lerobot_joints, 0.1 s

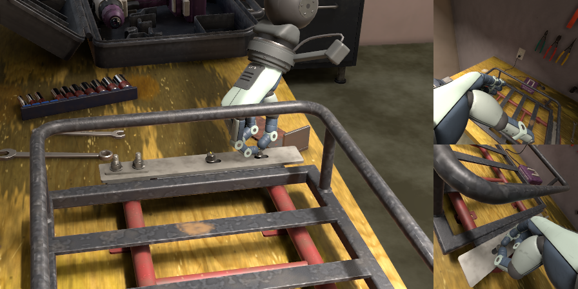R joints 140 8 11 113 3 4 1, 526 -139 978, -9 19 -98, 100 4 -8, 0, tips 13 31 91, 16 46 93, 5 37 53, -9 36 46. L joints 158 49 66 103 57 -15 30, 516 160 1351, 33 -78 -53, -86 -48 17, 81, tips 13 10 103, 18 -89 104, 3 -89 105, -11 -90 102. Torso joints 757. Camera 1046 505 1470, -50 -71 -50, -83 56 2
{"right_j1.pos": 140.0, "right_j2.pos": 8.3, "right_j3.pos": 10.7, "right_j4.pos": 112.6, "right_j5.pos": 2.7, "right_j6.pos": 4.2, "right_j7.pos": 0.5, "right_grip.pos": 0, "right_thumb_x.pos": 13.0, "right_thumb_y.pos": 30.5, "right_thumb_z.pos": 91.0, "right_index_x.pos": 15.8, "right_index_y.pos": 46.2, "right_index_z.pos": 92.7, "right_middle_x.pos": 5.5, "right_middle_y.pos": 37.3, "right_middle_z.pos": 53.2, "right_ring_x.pos": -8.7, "right_ring_y.pos": 36.5, "right_ring_z.pos": 46.4, "left_j1.pos": 157.6, "left_j2.pos": 48.8, "left_j3.pos": 65.6, "left_j4.pos": 102.7, "left_j5.pos": 56.6, "left_j6.pos": -15.5, "left_j7.pos": 30.5, "left_grip.pos": 100, "left_thumb_x.pos": 12.6, "left_thumb_y.pos": 10.3, "left_thumb_z.pos": 103.3, "left_index_x.pos": 17.8, "left_index_y.pos": -89.0, "left_index_z.pos": 104.3, "left_middle_x.pos": 3.3, "left_middle_y.pos": -89.5, "left_middle_z.pos": 105.3, "left_ring_x.pos": -10.6, "left_ring_y.pos": -90.1, "left_ring_z.pos": 102.1, "t1.pos": 756.8}

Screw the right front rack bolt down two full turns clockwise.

{"right_j1.pos": 140.0, "right_j2.pos": 5.4, "right_j3.pos": 12.7, "right_j4.pos": 113.7, "right_j5.pos": 9.1, "right_j6.pos": 6.3, "right_j7.pos": 13.2, "right_grip.pos": 0, "right_thumb_x.pos": 19.6, "right_thumb_y.pos": 54.9, "right_thumb_z.pos": 71.0, "right_index_x.pos": 21.8, "right_index_y.pos": 22.2, "right_index_z.pos": 70.4, "right_middle_x.pos": 5.5, "right_middle_y.pos": 37.4, "right_middle_z.pos": 53.2, "right_ring_x.pos": -8.7, "right_ring_y.pos": 36.5, "right_ring_z.pos": 46.4, "left_j1.pos": 157.5, "left_j2.pos": 48.7, "left_j3.pos": 65.5, "left_j4.pos": 102.5, "left_j5.pos": 56.5, "left_j6.pos": -15.5, "left_j7.pos": 30.4, "left_grip.pos": 100, "left_thumb_x.pos": 12.6, "left_thumb_y.pos": 10.3, "left_thumb_z.pos": 103.3, "left_index_x.pos": 17.8, "left_index_y.pos": -89.0, "left_index_z.pos": 104.3, "left_middle_x.pos": 3.3, "left_middle_y.pos": -89.5, "left_middle_z.pos": 105.3, "left_ring_x.pos": -10.6, "left_ring_y.pos": -90.1, "left_ring_z.pos": 102.1, "t1.pos": 756.6}
